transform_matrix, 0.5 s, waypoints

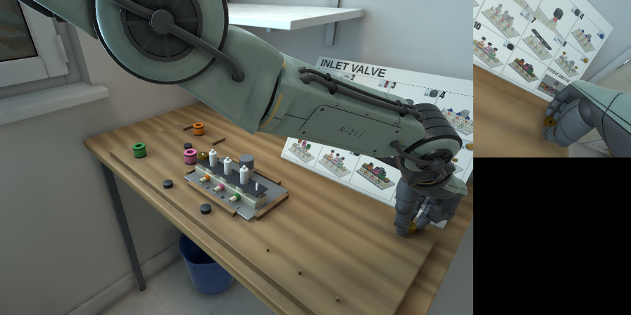R 206 -724 39, 0 0 -100, 44 -90 0, 20, tips 19 35 149, 31 75 150, 8 75 150, -13 49 80. Base. Camera -176 -351 448, 85 -8 -52, -11 -99 -2
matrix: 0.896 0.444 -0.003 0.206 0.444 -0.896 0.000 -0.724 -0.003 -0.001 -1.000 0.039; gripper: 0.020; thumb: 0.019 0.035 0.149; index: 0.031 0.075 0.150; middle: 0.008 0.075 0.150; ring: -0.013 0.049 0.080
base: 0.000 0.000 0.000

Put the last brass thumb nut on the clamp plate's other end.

matrix: 0.896 0.444 -0.002 0.206 0.444 -0.896 -0.002 -0.724 -0.003 0.000 -1.000 0.039; gripper: 0.003; thumb: 0.020 0.044 0.147; index: 0.030 0.071 0.149; middle: 0.008 0.071 0.149; ring: -0.013 0.049 0.076
